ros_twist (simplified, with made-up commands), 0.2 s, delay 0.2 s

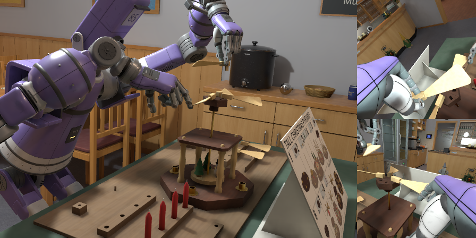R 487 -129 277, 8 54 -83, 96 20 22, 59, tips 15 -4 124, 15 97 125, 6 43 75, -10 41 66. L 552 67 391, 5 -6 -100, -84 53 -7, 1, tips 15 -35 124, 16 -58 125, 7 -44 67, -10 -42 59. Base. Camera 913 -962 485, -42 87 -25, 89 45 6

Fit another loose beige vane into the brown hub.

right_twist: {linear: {x: 0.000, y: 0.000, z: 0.000}, angular: {x: 0.00, y: 0.00, z: 0.00}}
right_gripper: {position: 0.059}
right_thumb: {thumb_x: 0.000, thumb_y: 0.000, thumb_z: 0.000}
right_index: {index_x: 0.000, index_y: 0.000, index_z: 0.000}
right_middle: {middle_x: 0.000, middle_y: 0.000, middle_z: 0.000}
right_ring: {ring_x: 0.000, ring_y: 0.000, ring_z: 0.000}
left_twist: {linear: {x: -0.042, y: -0.120, z: -0.104}, angular: {x: 0.05, y: 0.10, z: -0.78}}
left_gripper: {position: 0.000}
left_thumb: {thumb_x: 0.000, thumb_y: 0.000, thumb_z: 0.000}
left_index: {index_x: 0.000, index_y: 0.000, index_z: 0.000}
left_middle: {middle_x: 0.000, middle_y: 0.000, middle_z: 0.000}
left_ring: {ring_x: 0.000, ring_y: 0.000, ring_z: 0.000}
cmd_vel: {linear: {x: 0.000, y: 0.000}, angular: {z: 0.00}}
